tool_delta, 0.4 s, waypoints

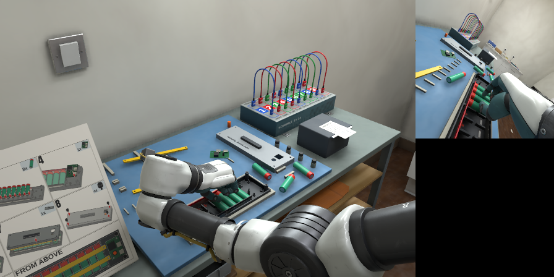R 25 545 652, 26 94 22, 73 -34 59, 4, tips 13 36 122, 15 66 125, 7 43 73, -10 41 66, -22 39 60. Base. Camera 595, -1 51 86, 100 1 0

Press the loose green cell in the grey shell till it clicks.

R497507495499499500518t504481505i500500500m500500500l501500499 B500500500
